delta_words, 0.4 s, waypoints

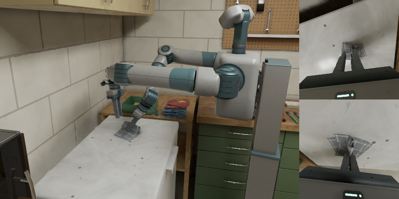R -120 629 1382, -50 84 20, -37 0 -93, 3. L -181 542 1388, 11 99 -5, 36 0 93, 26. Base. Camera 665, 0 30 95, 100 -1 0

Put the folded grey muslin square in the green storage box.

R left 1 up 22 near 1 tipright 1 open 2 L left 26 up 25 near 65 tipaway 1 tipleft 2 open 5 B500500500
